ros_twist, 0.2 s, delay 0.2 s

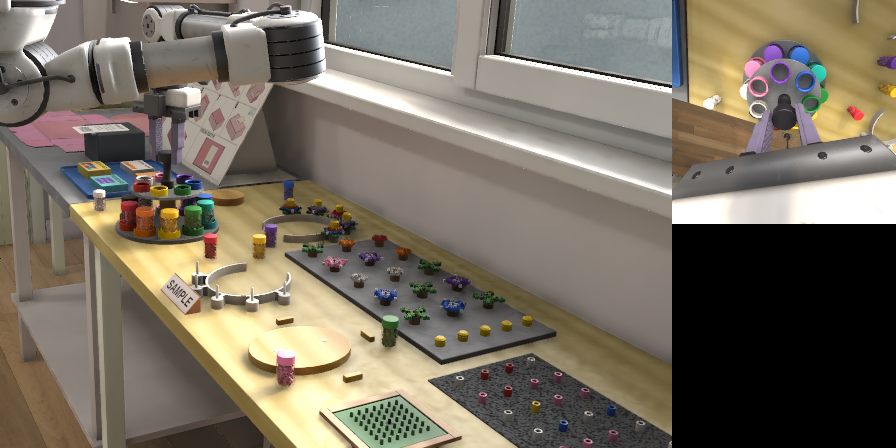R 476 275 134, -1 0 -100, 71 -70 0, 31. Base. Camera 255 -1178 488, 33 89 -31, 94 -34 5

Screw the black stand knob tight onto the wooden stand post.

twist: {linear: {x: 0.000, y: 0.000, z: 0.004}, angular: {x: -0.01, y: -0.02, z: -1.96}}
gripper: {position: 0.019}
cmd_vel: {linear: {x: 0.000, y: 0.000}, angular: {z: 0.00}}
